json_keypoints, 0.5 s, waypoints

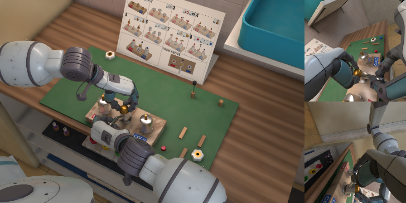R 510 271 110, 56 51 -65, -53 83 19, 5, tips 25 49 151, 30 79 156, 6 71 153. L 589 312 110, 2 0 -100, -87 50 -2, 14, tips 21 -40 152, 34 -81 154, 8 -69 150. Base. Camera 237 -275 1043, 38 46 -80, 76 -65 -1
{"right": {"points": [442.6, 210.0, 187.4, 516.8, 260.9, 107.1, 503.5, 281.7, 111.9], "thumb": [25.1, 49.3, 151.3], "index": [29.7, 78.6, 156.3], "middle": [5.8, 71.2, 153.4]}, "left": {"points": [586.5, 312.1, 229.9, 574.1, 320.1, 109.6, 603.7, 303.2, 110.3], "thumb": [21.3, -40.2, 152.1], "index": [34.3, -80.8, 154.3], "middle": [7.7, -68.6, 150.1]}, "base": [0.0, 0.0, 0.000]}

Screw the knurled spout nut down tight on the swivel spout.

{"right": {"points": [455.4, 186.6, 187.8, 518.1, 251.1, 107.6, 504.8, 265.6, 111.5], "thumb": [25.1, 64.3, 145.3], "index": [29.7, 59.6, 150.3], "middle": [6.3, 67.1, 151.7]}, "left": {"points": [586.3, 308.7, 230.6, 578.3, 311.4, 110.5, 598.0, 307.7, 110.8], "thumb": [33.5, -70.2, 140.1], "index": [30.3, -56.8, 145.3], "middle": [8.7, -68.6, 150.1]}, "base": [0.1, 0.4, 0.001]}
